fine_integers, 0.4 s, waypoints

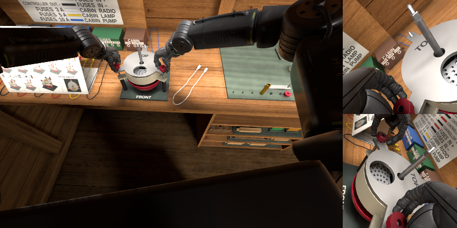R 609 -48 987, -1 -1 -100, 78 63 -2, 30, tips 12 18 105, 20 61 106, 5 60 105, -9 35 51, -18 33 46. L 651 152 988, -2 1 -100, -97 22 2, 29, tips 14 -18 104, 20 -61 105, 5 -59 105, -8 -34 51, -18 -34 46. Base. Camera 121 -10 1444, 49 -7 -87, -15 -99 0
60929,-4768,98702,-13540,-28303,290,2994,1208,1779,10466,1995,6068,10576,514,5998,10494,-854,3526,5129,-1830,3342,4643,65073,15238,98783,19536,-24477,-261,2943,1371,-1802,10427,2008,-6058,10507,490,-5950,10490,-826,-3384,5063,-1832,-3371,4554,0,0,0

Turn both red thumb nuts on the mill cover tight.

61181,-4783,98929,-954,-31429,36,2957,1253,1895,10470,1995,6002,10575,517,5983,10489,-852,3476,5434,-1776,3314,4911,65300,15179,99009,28136,-13998,-10,2959,1288,-1802,10427,2013,-6106,10503,488,-5907,10486,-826,-3395,5452,-1815,-3264,4916,-17,-6,1
